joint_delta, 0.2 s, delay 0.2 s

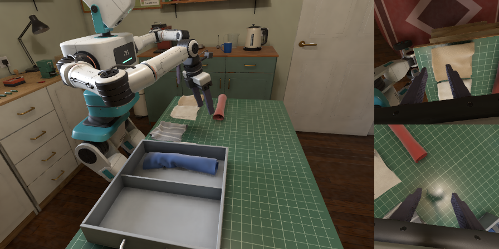R joints 90 39 -80 100 -94 84 23, 517 -117 134, 22 20 -96, 63 -77 -1, 72. L joints 109 79 -102 125 105 -85 -47, 345 287 110, -1 -20 -98, 100 -6 0, 45. Torso joints 299. Base. Camera 589 -904 508, -17 85 -50, 98 17 -5

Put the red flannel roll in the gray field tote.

R489367501377509458337500 L488500521498504492501500 T496 B500500500
